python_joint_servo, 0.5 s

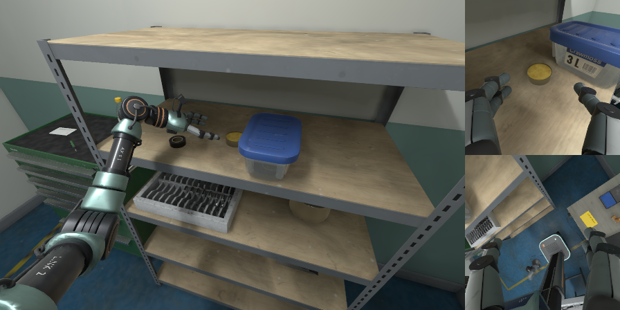R joints 49 114 134 -51 91 -18, 302 -330 217, 36 8 -93, -48 -84 -25, 126, tips 0 -75 146, 12 74 147, -12 74 147. L joints 46 30 79 -107 80 -133, 705 285 91, 62 -66 -43, -74 -67 -3, 102, tips 0 60 146, 12 -59 147, -12 -59 147. Torso joints 794. Camera 137 25 424, 78 24 -58, 29 -96 0
right.servo_j([0.847, 1.997, 2.347, -0.883, 1.593, -0.306])
right.gripper.move(0.126)
right.move_thumb(0.000, -0.075, 0.146)
right.move_index(0.012, 0.074, 0.147)
right.move_middle(-0.012, 0.074, 0.147)
left.servo_j([0.811, 0.518, 1.379, -1.868, 1.396, -2.324])
left.gripper.move(0.102)
left.move_thumb(0.000, 0.060, 0.146)
left.move_index(0.012, -0.059, 0.147)
left.move_middle(-0.012, -0.059, 0.147)
torso.move(0.794)

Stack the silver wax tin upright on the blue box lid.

right.servo_j([0.849, 1.998, 2.347, -0.880, 1.594, -0.306])
left.servo_j([0.959, 0.384, 1.140, -2.015, 1.375, -2.470])
left.move_thumb(0.000, 0.061, 0.146)
